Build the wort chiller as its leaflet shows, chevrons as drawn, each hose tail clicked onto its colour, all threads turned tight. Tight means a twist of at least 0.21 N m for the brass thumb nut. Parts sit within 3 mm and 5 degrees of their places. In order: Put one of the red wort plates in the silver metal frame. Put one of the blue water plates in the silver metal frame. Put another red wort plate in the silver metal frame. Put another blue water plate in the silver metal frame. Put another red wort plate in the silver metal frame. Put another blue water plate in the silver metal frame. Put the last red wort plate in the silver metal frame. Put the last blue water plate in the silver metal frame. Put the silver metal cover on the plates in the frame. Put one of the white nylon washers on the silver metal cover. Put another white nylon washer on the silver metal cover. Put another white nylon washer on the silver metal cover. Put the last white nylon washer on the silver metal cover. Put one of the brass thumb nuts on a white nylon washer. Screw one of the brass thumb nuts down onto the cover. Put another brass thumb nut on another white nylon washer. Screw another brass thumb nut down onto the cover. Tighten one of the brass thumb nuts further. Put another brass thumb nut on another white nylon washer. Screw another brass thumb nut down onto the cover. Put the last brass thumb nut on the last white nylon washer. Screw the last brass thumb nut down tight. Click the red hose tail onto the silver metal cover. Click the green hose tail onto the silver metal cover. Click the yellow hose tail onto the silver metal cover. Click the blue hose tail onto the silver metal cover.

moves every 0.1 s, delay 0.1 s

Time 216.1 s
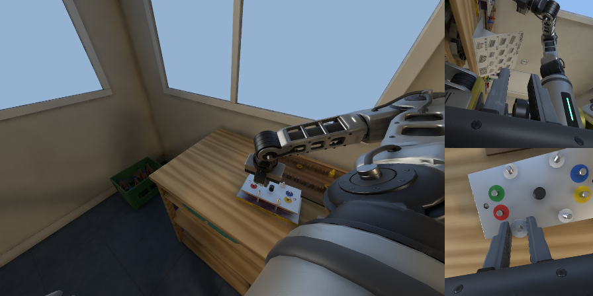C536 R538608341515595527587500450020e598532316 L441583263592500540501400500025e384529193

hold
hold
R500504500500501501500
R500508500
R500512500
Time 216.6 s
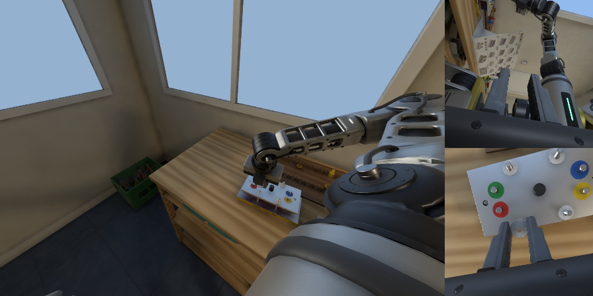C536 R537608340515595527587500450020e597533317 L441583263592500540501400500025e384529193

R500514501
R500514500
R500511500
R500510500
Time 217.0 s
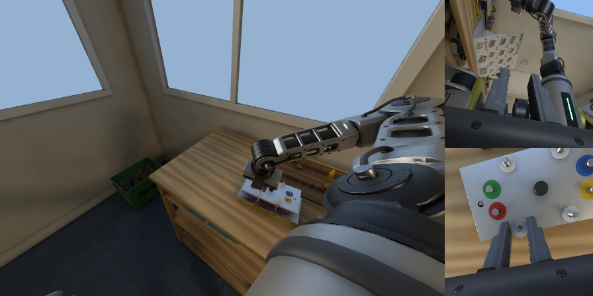C536 R538614340515595526586500450020e596535318 L441583263592500540501400500025e384529192

R500511500
R500511500
R500510500
R499507500
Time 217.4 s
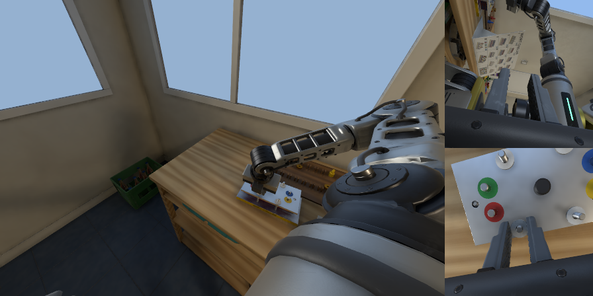C536 R538619340515595527586500450020e595537320 L441583263592500540501400500025e384529193

R499504500
hold
hold
R500502500500500500512
